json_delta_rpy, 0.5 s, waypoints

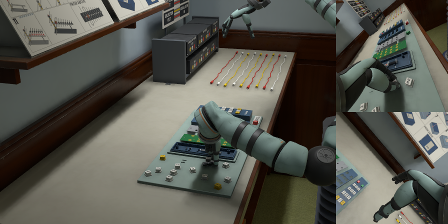R 517 -135 1095, 0 0 -100, 100 0 0, 81, tips 13 -10 103, 18 89 104, 3 90 105. L 506 310 824, -14 -7 -99, -46 89 0, 1, tips 13 -29 105, 13 -48 106, 6 -37 62. Base. Camera 284 1442 1429, 28 -89 -37, -96 -30 -2

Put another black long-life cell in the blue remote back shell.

{"right": {"position": {"x": 0.2, "y": 0.0, "z": 0.0}, "rotation": {"roll": 0.0, "pitch": -0.1, "yaw": 0.0}}, "left": {"position": {"x": 0.2, "y": 0.3, "z": 11.8}, "rotation": {"roll": 2.1, "pitch": -4.5, "yaw": -0.1}, "grip": 0.02, "thumb": {"thumb_x": 0.2, "thumb_y": -4.7, "thumb_z": -1.1}, "index": {"index_x": 0.3, "index_y": 3.0, "index_z": -1.1}, "middle": {"middle_x": 0.0, "middle_y": 0.0, "middle_z": -2.2}}, "base": {"forward": 0.3, "left": -0.5, "turn_left": 0.0}}
